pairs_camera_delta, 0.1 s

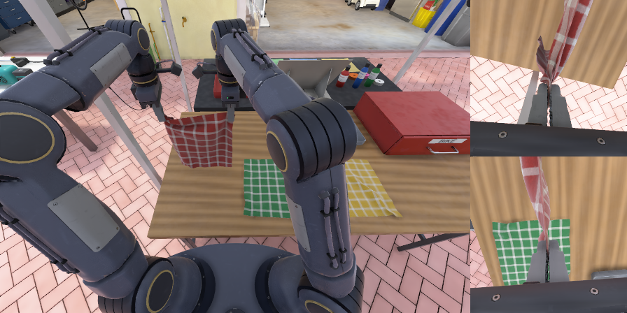R -13 -132 571, 0 62 79, -1 -79 62, 2. L -242 -130 570, 0 62 78, 18 77 -61, 3. Base. Head 0 52. Camera 693, 0 -62 -78

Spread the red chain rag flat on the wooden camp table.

R: position x=+3 y=-4 z=+4 rotation rx=-0.1 ry=-0.1 rz=+0.0 grip=-1 | L: position x=+2 y=-5 z=+4 rotation rx=-0.1 ry=-5.3 rz=-6.0 grip=-3 | base forward=+0 left=+0 turn_left=+0.0
